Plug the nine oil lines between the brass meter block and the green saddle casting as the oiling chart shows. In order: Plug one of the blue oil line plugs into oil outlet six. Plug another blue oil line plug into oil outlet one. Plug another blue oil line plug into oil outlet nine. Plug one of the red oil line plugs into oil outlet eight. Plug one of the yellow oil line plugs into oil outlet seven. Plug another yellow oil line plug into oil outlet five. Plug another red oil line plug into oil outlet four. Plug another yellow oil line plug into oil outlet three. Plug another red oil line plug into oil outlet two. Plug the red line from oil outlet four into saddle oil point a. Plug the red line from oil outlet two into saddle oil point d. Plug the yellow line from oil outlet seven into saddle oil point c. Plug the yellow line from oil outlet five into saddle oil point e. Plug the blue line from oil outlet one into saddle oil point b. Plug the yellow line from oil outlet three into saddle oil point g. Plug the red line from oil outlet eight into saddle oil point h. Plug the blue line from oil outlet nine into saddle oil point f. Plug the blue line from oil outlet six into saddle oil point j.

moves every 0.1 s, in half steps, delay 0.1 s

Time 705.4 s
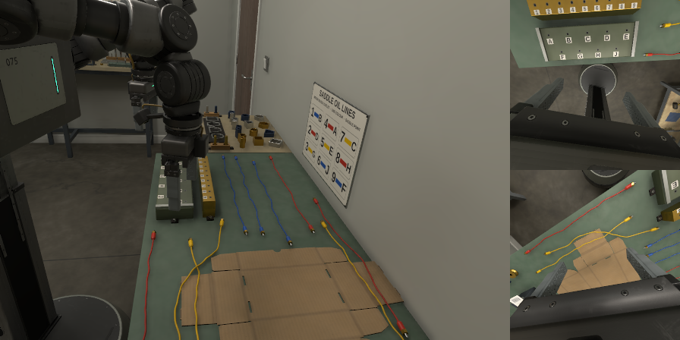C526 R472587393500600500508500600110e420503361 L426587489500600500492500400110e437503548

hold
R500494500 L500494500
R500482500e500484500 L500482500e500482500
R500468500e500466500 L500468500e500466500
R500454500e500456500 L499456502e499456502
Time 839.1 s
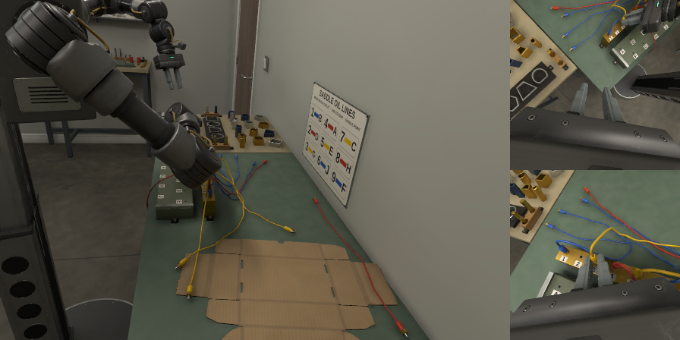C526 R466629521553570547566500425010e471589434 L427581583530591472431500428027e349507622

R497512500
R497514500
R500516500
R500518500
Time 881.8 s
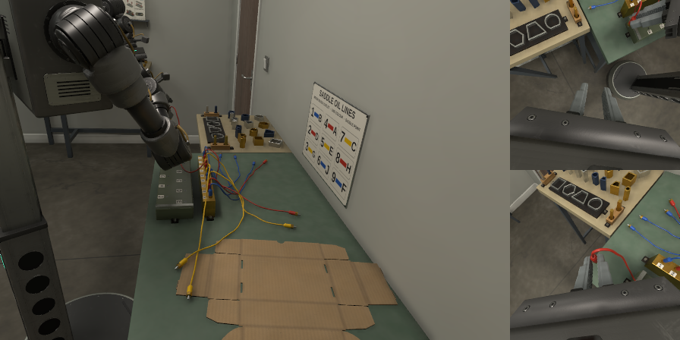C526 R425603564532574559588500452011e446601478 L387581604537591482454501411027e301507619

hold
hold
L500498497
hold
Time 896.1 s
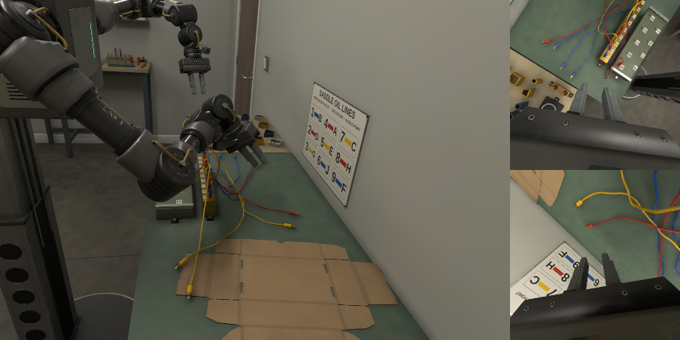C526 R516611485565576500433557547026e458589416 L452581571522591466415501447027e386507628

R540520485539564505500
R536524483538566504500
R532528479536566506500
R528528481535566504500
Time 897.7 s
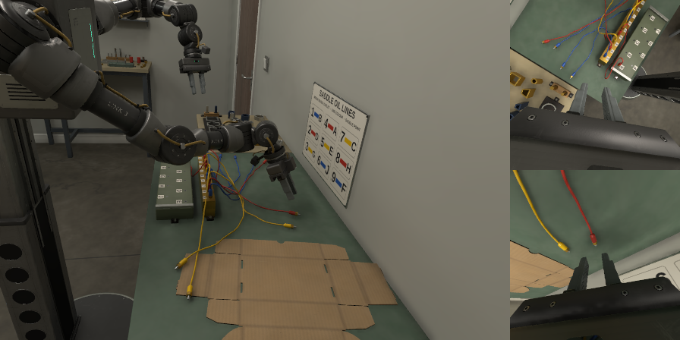C526 R542632476547587483533500594026e453584446 L452581571522591466415501447027e386507628

R500500500
hold
R500500497
R501500496
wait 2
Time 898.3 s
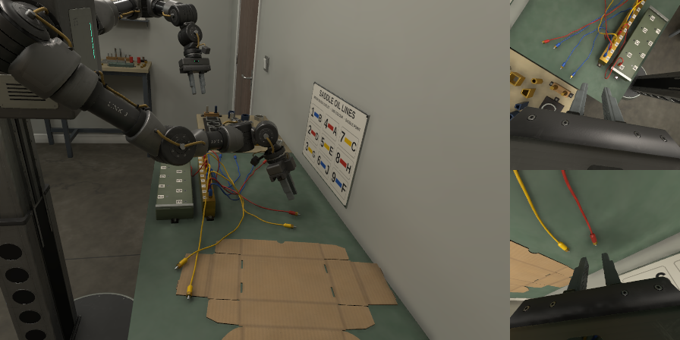C526 R542632475547587483533500594026e453584446 L452581571522591465415500447027e386507628

hold
R503510500498498493500
R504520498497498485500
R507530495493498479500
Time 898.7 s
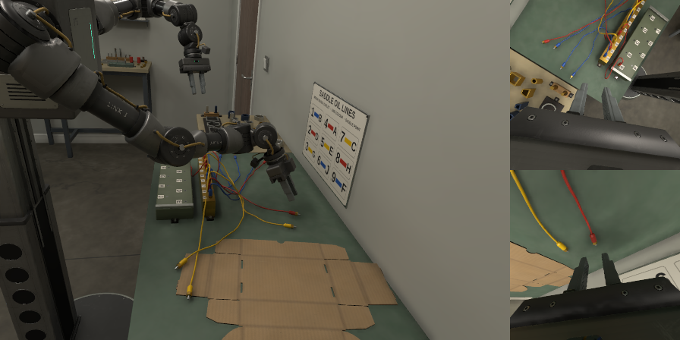C526 R542634475551585483532500595026e453584446 L452581571522591465415500447027e386507628

R508536496491498475500
R507544498491498475500
R505546497494498478500
R504536498497498488500
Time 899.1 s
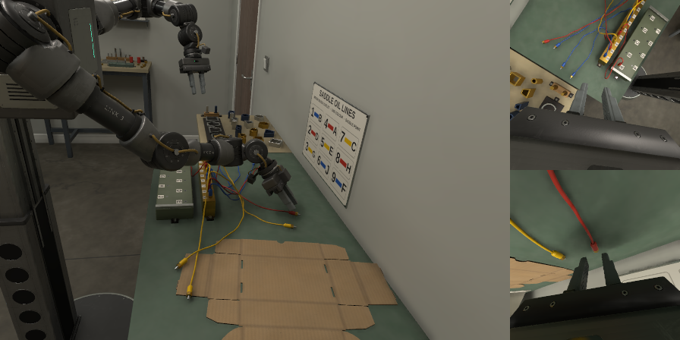C526 R544642474564574479531500595026e449588446 L452581571522591466415501447027e386507628

R501528498
R500516500
R498508499
R500502500
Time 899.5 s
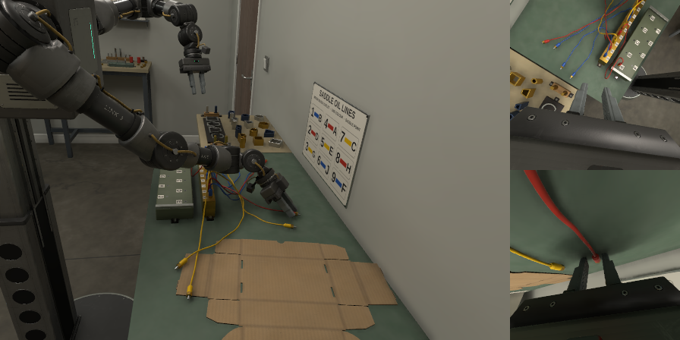C526 R544647474567571478531500595025e448588447 L452581571522591466415501447027e386507628

R500502500500500500500
hold
hold
R500502500500500500474
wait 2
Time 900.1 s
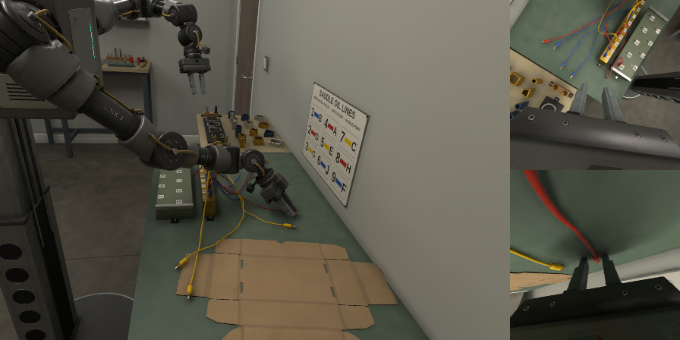C526 R544647474568571478531500595025e448588447 L452581571522591466415501447027e386507628

hold
R501502498
hold
hold
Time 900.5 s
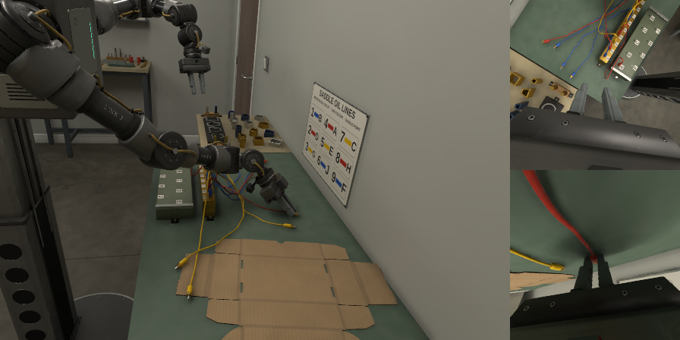C526 R544647474568571478531500595011e448588448 L452581571522591465415501447027e386507628

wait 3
Re504502488
Re512506469
Re519506456
Re524500453
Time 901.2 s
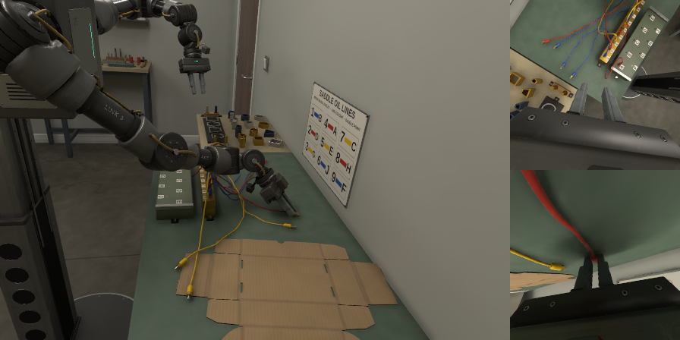C526 R544647474568570478531500595011e449589444 L452581571522591465415501447027e386507628

Re527494455
Re528490458
Re528488464
Re529482469
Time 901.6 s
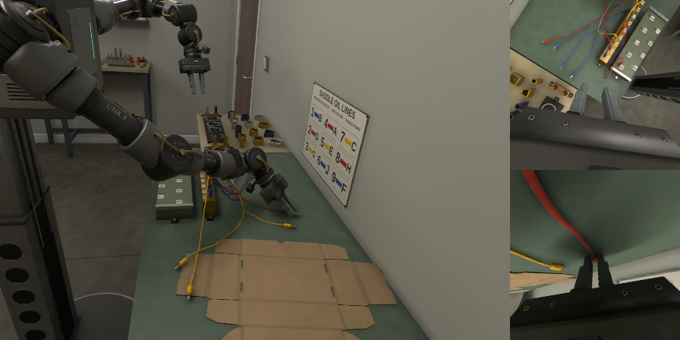C526 R544647474568570478531500595011e454588435 L452581571522591465415501447027e386507628

Re527478475
Re526476483
Re527474488
Re528470494
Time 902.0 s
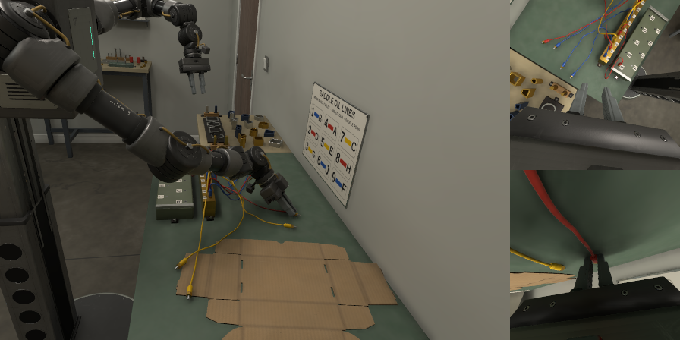C526 R544647474568570478531500595011e460584430 L452581571522591466415501447027e386507628

Re526468503
Re524466508
Re522464514
Re520462520
